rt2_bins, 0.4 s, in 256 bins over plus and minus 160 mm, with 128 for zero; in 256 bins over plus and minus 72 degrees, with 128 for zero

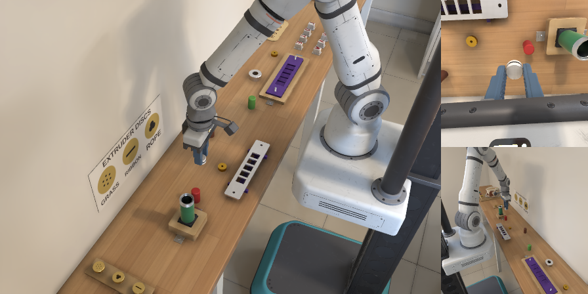R 409 257 157, 0 0 -100, 1 100 0, 25. Base. Camera 47 1035 1102, 25 -64 -73, -92 -38 2

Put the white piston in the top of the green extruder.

0 119 199 144 128 128 128 206 128 128 128
